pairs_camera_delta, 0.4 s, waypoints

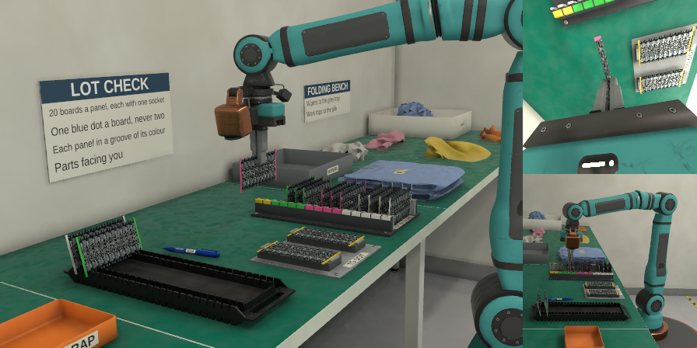R -5 -36 1308, 2 98 19, 84 8 -53, 4. Camera 407, -3 -98 -20

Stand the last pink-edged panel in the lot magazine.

position x=+128 y=-27 z=+114 rotation rx=+0.6 ry=+0.5 rz=-0.1 grip=-4
